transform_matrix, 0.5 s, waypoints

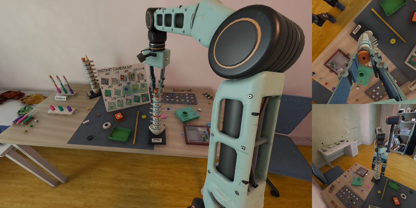R 523 118 381, 0 0 -100, 56 83 0, 27. Base. Camera 6 133 702, 77 -2 -63, -2 -100 0
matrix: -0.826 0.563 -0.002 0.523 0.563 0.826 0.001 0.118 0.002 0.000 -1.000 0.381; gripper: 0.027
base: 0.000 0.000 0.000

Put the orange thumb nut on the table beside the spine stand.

matrix: -0.822 0.569 -0.001 0.523 0.569 0.822 -0.005 0.118 -0.002 -0.004 -1.000 0.419; gripper: 0.024
base: 0.001 0.000 0.000
